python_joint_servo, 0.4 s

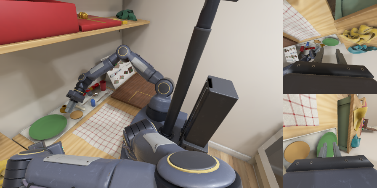R joints 0 67 19 72 23 40 -10, 574 96 871, 1 78 -62, 0 62 78, 19. L joints -42 -32 -72 122 -8 41 -69, 347 373 1009, 58 -38 -72, 54 84 0, 40. Torso joints 510. Base. Camera -7 491 1472, 24 -77 -58, -92 -37 11
right.servo_j([-0.006, 1.166, 0.325, 1.256, 0.394, 0.696, -0.171])
right.gripper.move(0.019)
left.servo_j([-0.738, -0.560, -1.256, 2.123, -0.147, 0.721, -1.203])
left.gripper.move(0.040)
torso.move(0.510)
base.move(0.000, 0.000, 0.000)

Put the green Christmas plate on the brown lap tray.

right.servo_j([-0.006, 1.164, 0.325, 1.261, 0.395, 0.692, -0.172])
left.servo_j([-0.733, -0.563, -1.252, 2.124, -0.148, 0.723, -1.205])
base.move(0.024, -0.016, -0.019)
